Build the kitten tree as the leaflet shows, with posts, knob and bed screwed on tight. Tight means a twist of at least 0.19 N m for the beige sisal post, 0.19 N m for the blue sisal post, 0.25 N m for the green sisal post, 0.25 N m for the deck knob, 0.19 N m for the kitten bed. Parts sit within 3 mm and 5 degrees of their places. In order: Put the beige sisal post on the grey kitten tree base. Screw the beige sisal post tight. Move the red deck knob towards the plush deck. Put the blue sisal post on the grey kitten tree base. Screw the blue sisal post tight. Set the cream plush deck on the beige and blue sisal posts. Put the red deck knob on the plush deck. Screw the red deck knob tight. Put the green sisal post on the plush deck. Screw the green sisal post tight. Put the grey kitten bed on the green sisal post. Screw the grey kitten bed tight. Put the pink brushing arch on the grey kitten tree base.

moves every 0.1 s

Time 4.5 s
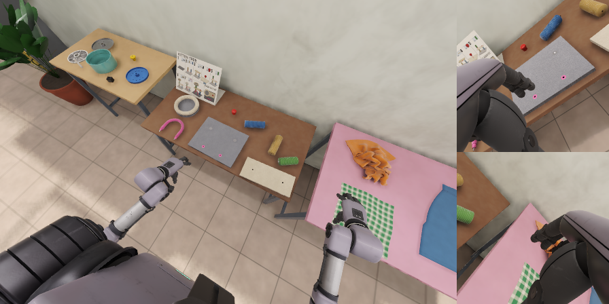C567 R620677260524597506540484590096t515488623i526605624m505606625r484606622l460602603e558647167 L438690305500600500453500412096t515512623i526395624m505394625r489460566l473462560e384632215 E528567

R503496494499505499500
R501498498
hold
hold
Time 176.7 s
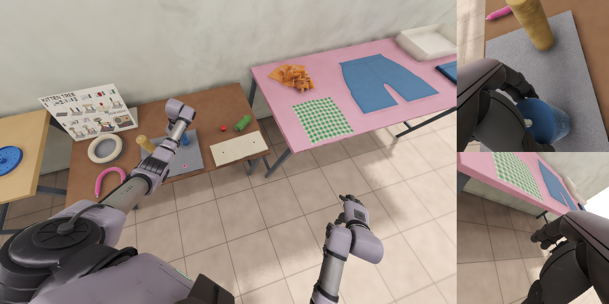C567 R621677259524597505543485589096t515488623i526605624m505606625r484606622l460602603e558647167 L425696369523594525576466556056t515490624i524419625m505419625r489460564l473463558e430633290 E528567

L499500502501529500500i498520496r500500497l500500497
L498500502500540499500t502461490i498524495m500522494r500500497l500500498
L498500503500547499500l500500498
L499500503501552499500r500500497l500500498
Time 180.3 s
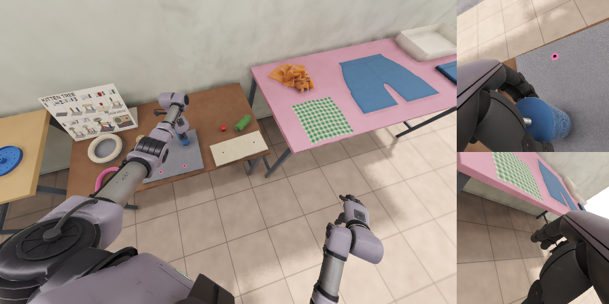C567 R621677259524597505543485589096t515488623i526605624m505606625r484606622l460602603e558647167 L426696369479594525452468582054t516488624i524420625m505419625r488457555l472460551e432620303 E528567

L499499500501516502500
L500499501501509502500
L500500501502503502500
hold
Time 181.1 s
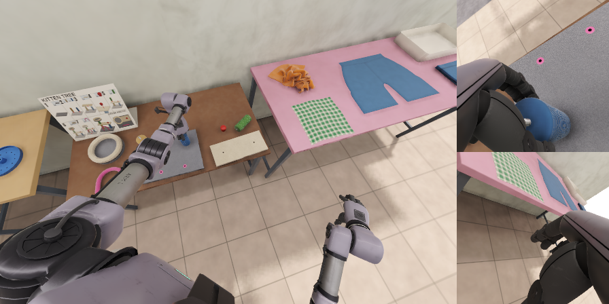C567 R621677259524597505543485589096t515488623i526605624m505606625r484606622l460602603e558647167 L426696368485595529472468591053t517488624i523421625m505419625r488457555l472460551e434621302 E528567

L499500501503512501500
L500500501503508502500t498462490i499521496m500522494
hold
hold
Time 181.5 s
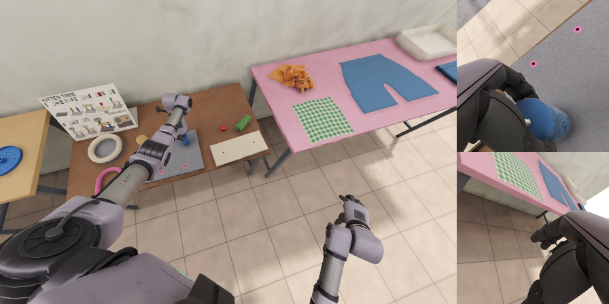C567 R621677259524597505543485589096t515488623i526605624m505606625r484606622l460602603e558647167 L426696368488595530481468593052t518487624i523421625m505419625r488457555l472460551e434622301 E528567

hold
Lt496462490i499521496
hold
Lt497480497i499511499m500511498
Lt501500500i500501500m500501500
Lt500501500i500499500m500499500
hold
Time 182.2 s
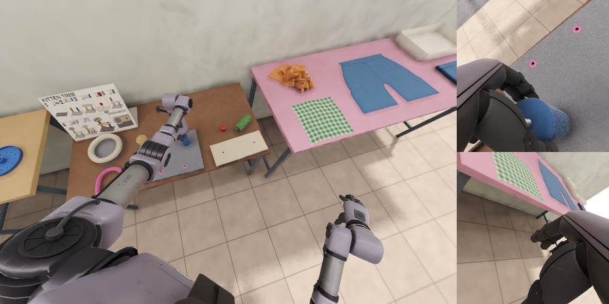C567 R621677259524597505543485589096t515488623i526605624m505606625r484606622l460602603e558647167 L426696368487594531482467593057t519490624i524419625m505418625r488457555l472460551e434623301 E528567

Lt499500500i500499500m500499500
hold
Lt499504500i500496500m500496500
Lt498508500i501492500m500492500r500502504l500501504
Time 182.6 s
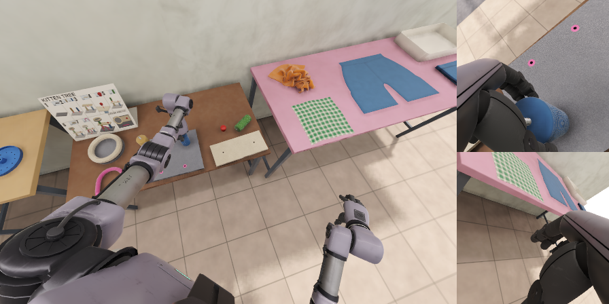C567 R621677259524597505543485589096t515488623i526605624m505606625r484606622l460602603e558647167 L426696369487594532483466592062t518492624i524416625m505414625r488457556l472460551e433623300 E528567

L500500501500500500500t497508500i501489500m500488500r500501505
L500500500i501494500m500494500r500501505l500501505
Lt498501500i500499500m500499500r500501505l500501504
Lm500503500r500501505l500501504
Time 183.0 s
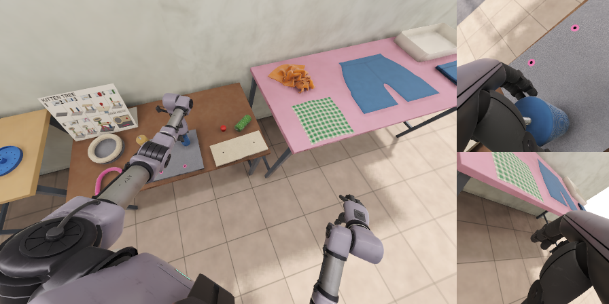C567 R621677259524597505543485589096t515488623i526605624m505606625r484606622l460602603e558647167 L426696369487594532483466592076t515498624i525408625m505407625r489459563l473462557e434623300 E528567

Lr500501504
hold
Lr500501501
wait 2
L500488500500496500500t500496500i500504500m500504500
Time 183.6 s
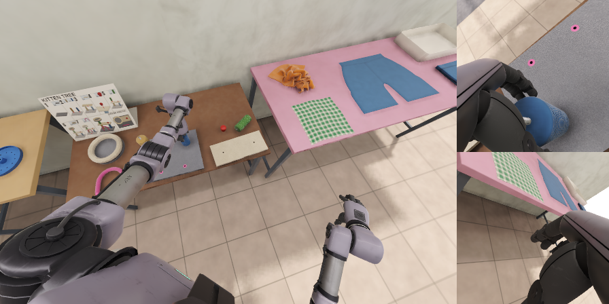C567 R621677259524597505543485589096t515488623i526605624m505606625r484606622l460602603e558647167 L426696369487594532483466592074t515498624i525409625m505409625r489460566l473462559e434623300 E528567

L500477500500490500500t500493500i499508500m500507500
L500473501500483500500t500490500i499510500m500510500
L500476499500477500500t500489500i499510500m500510500
L499481488500478502500t500489500i500501500m500499500
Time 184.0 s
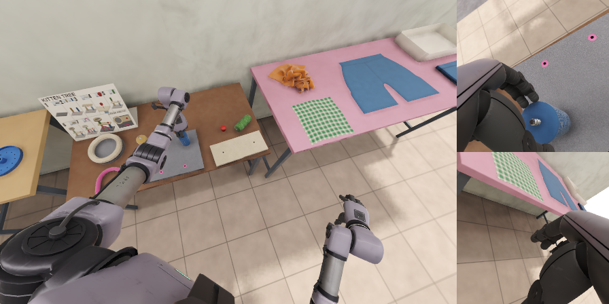C567 R621677259524597505543485589096t515488623i526605624m505606625r484606622l460602603e558647167 L426686368480594529462465586055t515488624i524419625m505416625r489460566l473462559e429625299 E528567

L495488475500482504500t500496500i500502500m500502500r500500499
L492504459501491506500t500494499i500505499m500505499r500500498l500500499
L491516450502498508500t500501500i500501500m500501500r500500501l500500501
L491524446503499508500t500499500i500503500m500503500r500500501
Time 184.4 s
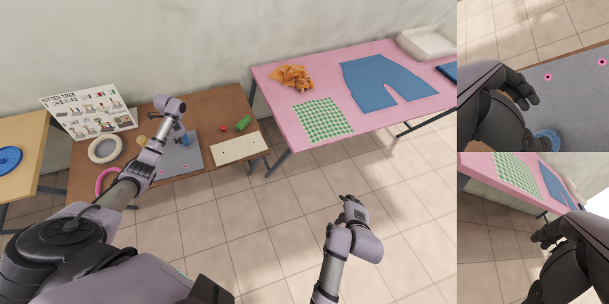C567 R621677259524597505543485589096t515488623i526605624m505606625r484606622l460602603e558647167 L424684356468591527452460578044t515481624i523423625m505421625r489460565l473462559e417635283 E528567

L491526449504497508500i500503501m500504501
L489528450506495508500
L489528453507494507500t500496500i500502500m500502500
L489526458508494506500t501482496i499509498m500508497r500499498l500500498
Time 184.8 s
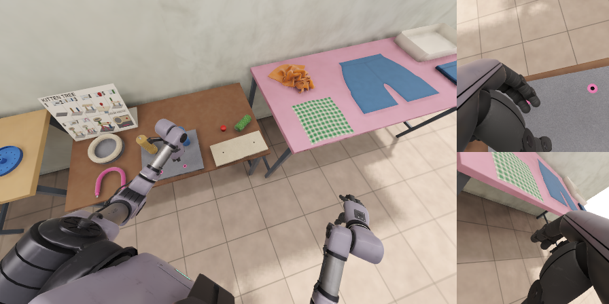C567 R621677259524597505543485589096t515488623i526605624m505606625r484606622l460602603e558647167 L418697332455583532453447571040t515480624i523426626m505424626r489460566l473462560e408644260 E528567

L489523464508494505500t500501500i500500499m500501500r500499500l500501500
L490520471507494504500t500505501r500500501
L492514479506495503500i500495501l500500501
L495508489
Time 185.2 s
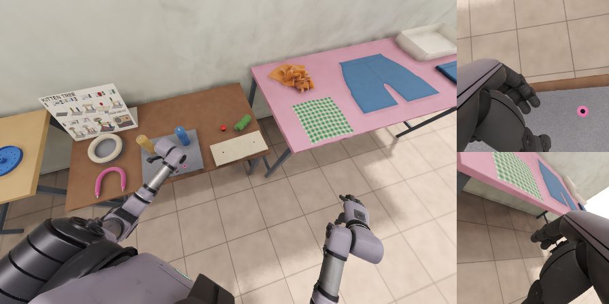C567 R621677259524597505543485589096t515488623i526605624m505606625r484606622l460602603e558647167 L414705319447576536451437560039t515479624i523426625m505426625r489460566l473463560e404646245 E528567

L499502496501500501500
L500500500t500501500
L500500500500500500500
B501499499
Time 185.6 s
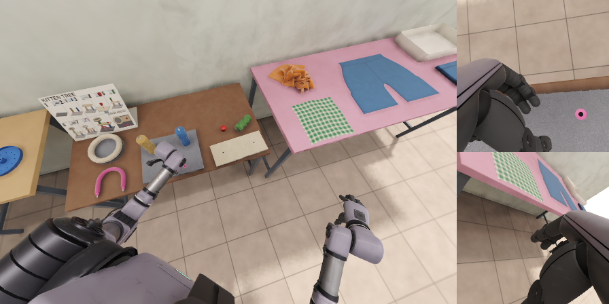C567 R621677259524597505543485589096t515488623i526605624m505606625r484606622l460602603e558647167 L413705318446576537452436560040t515480625i523425625m505426625r489460566l473462560e404646243 E528567

B506494491
L501500501 B515484477
B525472462
B533463451
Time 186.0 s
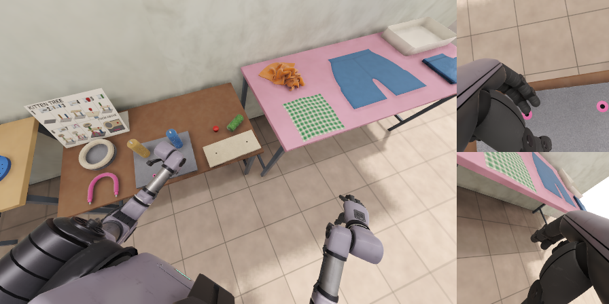C567 R621677259524597505543485589096t515488623i526605624m505606625r484606622l460602603e558647167 L413705318446575537452436560040t515481625i523425625m505426625r489460566l473462560e404646243 E528567

B537459445
B537459445
B533463450
L500500499 B526471461
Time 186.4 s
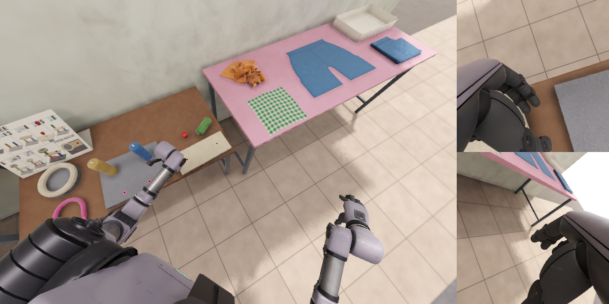C567 R621677259524597505543485589096t515488623i526605624m505606625r484606622l460602603e558647166 L413705318446576537451436560040t515481625i523425625m505426625r489460566l473462560e404646243 E528567

B516483476
B507493489
B510497489
B523494476
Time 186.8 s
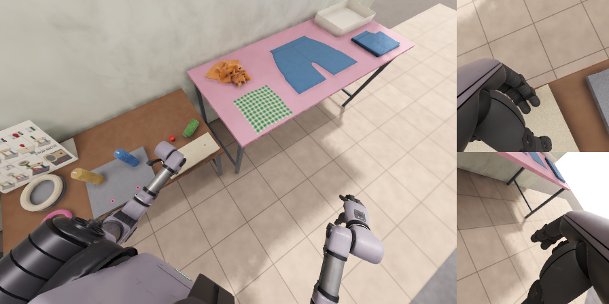C567 R621677259524597505543485589096t515488623i526605624m505606625r484606622l460602603e559647167 L413705317446575537452436560040t515481625i523425625m505426625r489460566l473462560e404646243 E528567

B539489461
B550485450
B554483446
B553483445
